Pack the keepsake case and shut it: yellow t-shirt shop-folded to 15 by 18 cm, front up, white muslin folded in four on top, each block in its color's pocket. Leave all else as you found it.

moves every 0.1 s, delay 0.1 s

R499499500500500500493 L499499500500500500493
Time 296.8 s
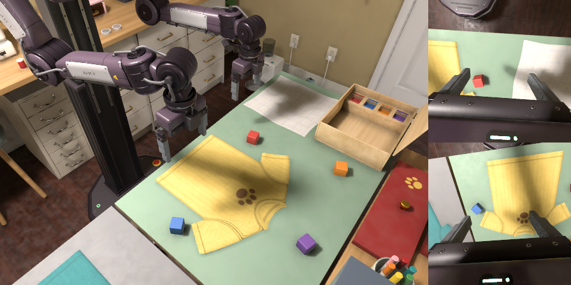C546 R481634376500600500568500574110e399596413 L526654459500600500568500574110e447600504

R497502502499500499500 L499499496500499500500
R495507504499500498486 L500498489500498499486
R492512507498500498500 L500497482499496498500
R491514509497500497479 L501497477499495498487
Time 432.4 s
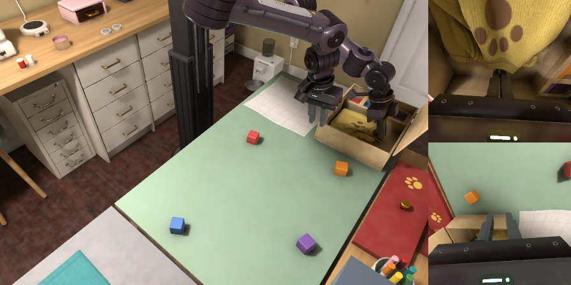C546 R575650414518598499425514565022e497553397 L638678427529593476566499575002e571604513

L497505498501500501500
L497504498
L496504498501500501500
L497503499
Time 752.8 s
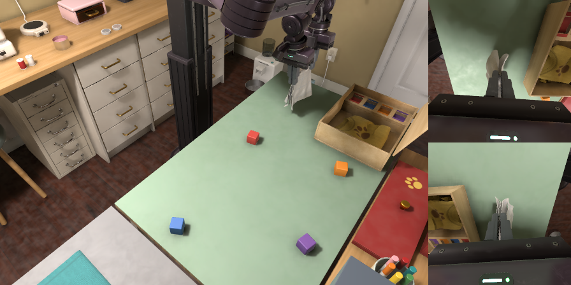C546 R565647461514599504424508564003e514559401 L584647484498599485576492435005e619553555

R500497499 L500497500
hold
hold
hold
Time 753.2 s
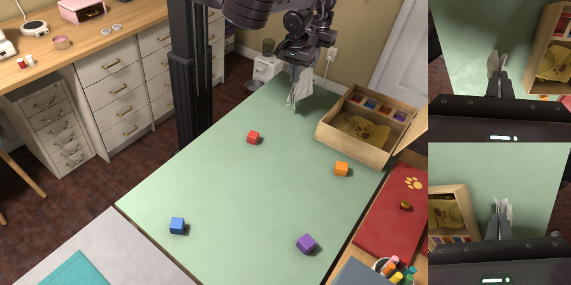C546 R566645461514599504424508564003e515556401 L585645484498599485576492435005e619552555

hold
hold
hold
hold
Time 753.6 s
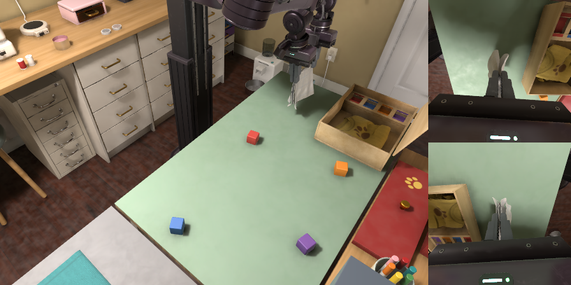C546 R566645461514599504424508564003e515556401 L585645484499599485576492435005e619552555

hold
hold
hold
hold
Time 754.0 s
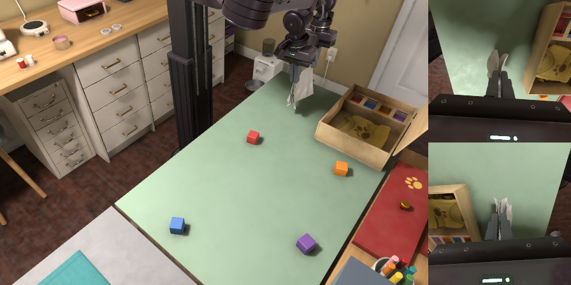C546 R566645461514599504424508564003e515556401 L585645484499599485576492435005e619552555

hold
hold
hold
hold
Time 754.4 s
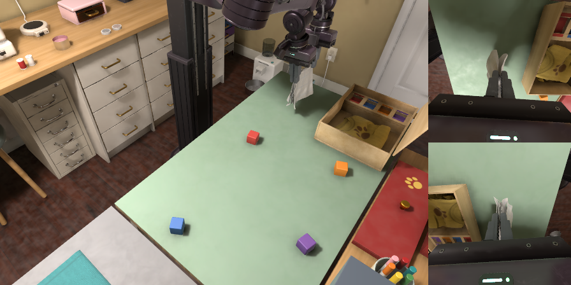C546 R566645461514599504424508564003e515556401 L585645484499599485576492435005e619552555

R501497499499500499500 L501496499499500499500
R504494498 L503493497
R506491497499500499500 L506491496499500499500
R508489495499500499500 L509490495499500499500
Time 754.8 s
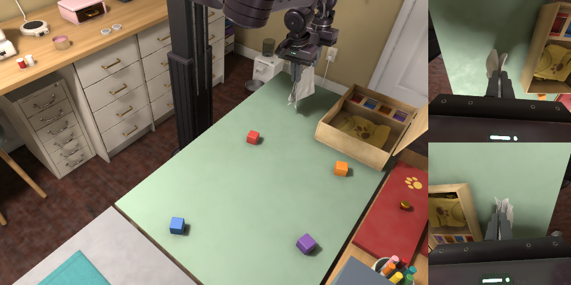C546 R567644460515599503424510564003e515555401 L586644483499599484576490436005e619552555

R510489493499500498500 L511489493499500499500e500492499
R512489492499500498500 L512488492499500498500e500490497
R513489492498500498500e504486501 L513488491499500498500
R514489491e506479504 L513489491498500498500
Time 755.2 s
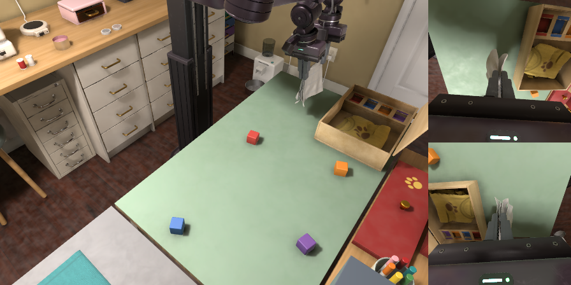C546 R572639457517598501424512564003e516552401 L592639480501598483576488436005e619548556

R514491491499501498500 L514491491498500498500
R514492491499501498500 L514493491499500498500
R514494490498500498500 L515494490499500498500
R516495488 L515495489499500498500
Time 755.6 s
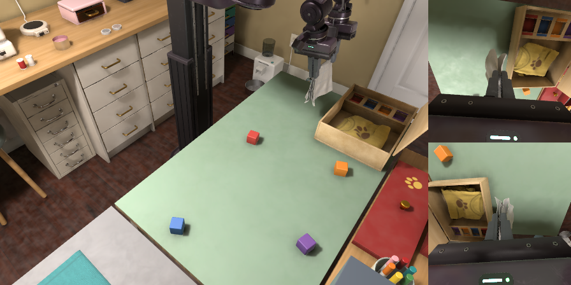C546 R579635453520598499425516564003e517546402 L598636475504598481575484436005e619547555

R517496488499500498500 L517496488498500498500
R518496487498500498500 L518497487498500498500
R518497486498500498500 L519497486498500498500
R519497485498500498500 L519497485498501498500
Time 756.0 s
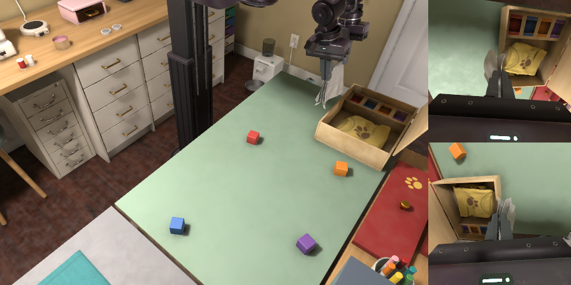C546 R587634447522598497425519564003e519545403 L607634470506597478575481436005e619546554

R519498485498500498500 L518498485499500498500
R518498485499500497500 L518498485499500498500
R518499485499500497500 L519498484498500497500e500498487
R518500484498500498500 L518499484498500497500e500499487
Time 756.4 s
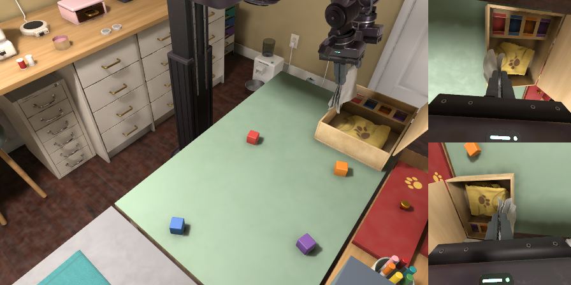C546 R596634441525597495426523563003e520545404 L615634463509597476574478436005e619546550

R518500484498500498500e507504505 L518500484498500497500e499500487
R518501483498500497500 L519501484498500498500e499501487
R518501483498500497500 L519500483497500498500
R519500483498501497500 L518500483497500497500
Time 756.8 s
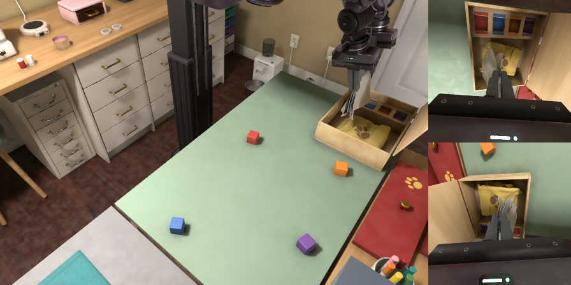C546 R605634433528596492427527562003e522546406 L624634455512596473573473437005e619546545

R517501484498501497500 L517502485498500497500
R516502485498500497500 L517502485499500498500
R516502485498500498500 L516502485498500498500
R516503485498500498500 L516502485498500498500
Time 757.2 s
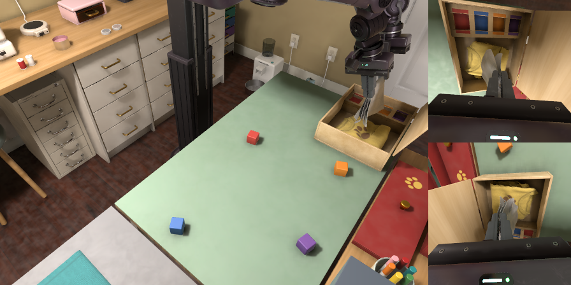C546 R613635426531594489428531562003e524547408 L632635448515594471572469438005e618547540

R517503486498500498500 L517503486498500498500
R517504485498500498500 L517504485498500497500
R517504485498500498500 L517504485
R515505486499500497500 L516505486499500498500
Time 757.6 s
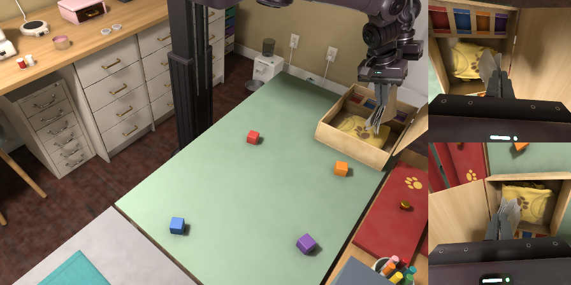C546 R621637419533593486429534561003e528549412 L640637441518593468571465438005e617549535

R513505488499500498500 L514506488498499498500e495504483
R512506489499500498500 L511506490
R509506492 L509504491499500499500
R506506493499500499500 L507506494
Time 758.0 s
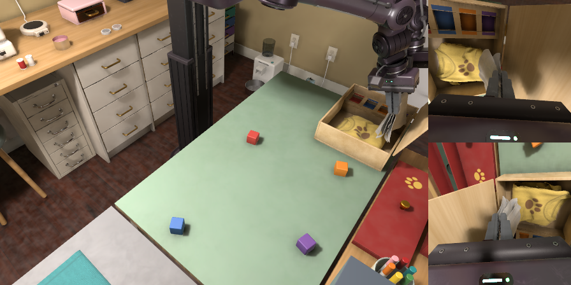C546 R628640414536592485430537561003e531552416 L647640436520592467571463440005e615550528

R504506495 L504507496499500499500
R502508497 L502508498
R501509498 L501508498
R500509498 L501509498
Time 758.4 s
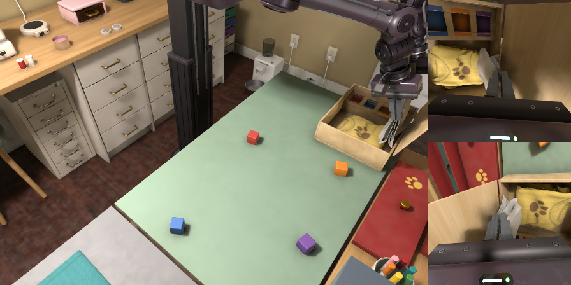C546 R630644411536592485430538560003e534554418 L649644434520592466570462440005e614553525

R499509499 L500510499
R499509500 L499509500
R497508501 L498507501
R494507503 L495507504
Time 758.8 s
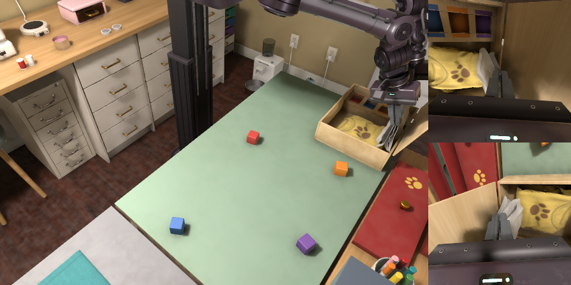C546 R631648411536592485430538560003e535557420 L650648433520592466570462440005e613556523

R491506505500500500500 L492507506501500500500
R489506507501500501500e499501500 L490506508
R489507509 L489506508501500501500
R489507509 L489507509
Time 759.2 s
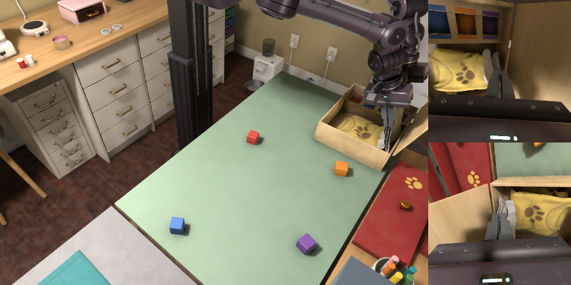C546 R628652413535592485429537561003e534558419 L647652436520592467570463439005e614557525

R488507509501500501500 L489507509
R488507508 L489507509501500501500
R488507509501500501500 L488507509
R487508509501500501500 L487507509501500502500
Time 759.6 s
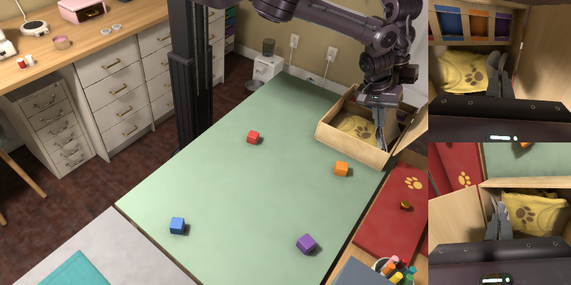C546 R623655417534593486429535561003e532559417 L643655439519593468571465439005e615558528

R487508509501500501500 L488508510
R488508509501500502500 L489508510501500501500
R489507509501500502500 L489508509501500501500
R489508509501500501500 L488508508501500501500e499502498
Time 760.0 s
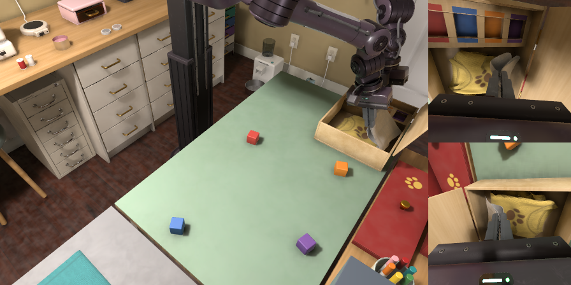C546 R619659421532594488428532562003e530561415 L638659443517594469572467439005e615560531

R488509508501500501500 L489509508501500501500
R488510508501500501500 L489509508501500501500
R489510508501500501500 L489510509502500501500
R490509508501500501500 L490509508501500501500
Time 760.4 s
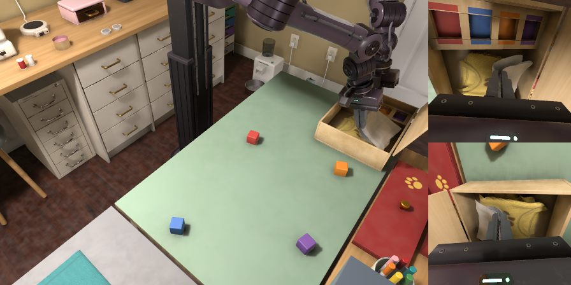C546 R614664425530595489428530562003e529563415 L634664447515595471572470438005e615561533

R490509507501500501500 L491510508
R490510507 L491510508501500501500
R491510507 L490509507
R491509506 L491509506
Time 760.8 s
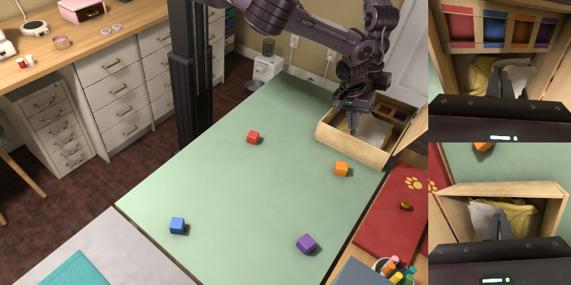C546 R611668428529595490427529562003e528565414 L630668450514595472573472438005e615563534

R491508505501500501500 L492509506
R492508505 L493508505500500501500
R494508505 L494507505501500501500
R494508504 L494507504
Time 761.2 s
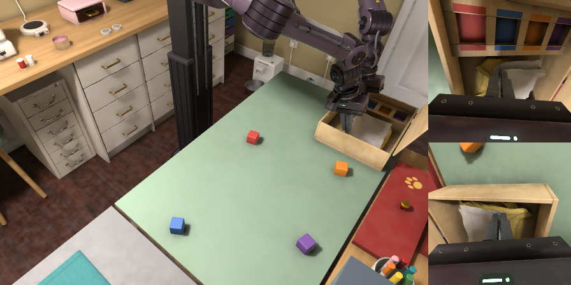C546 R608672430528595491427528563003e527567414 L627672453513595473573472438005e615565535

R494507503501500501500 L494507504
R495506503 L495507504500500501500
R496504503e504501504 L497505503
R497503502 L498503502501500500500
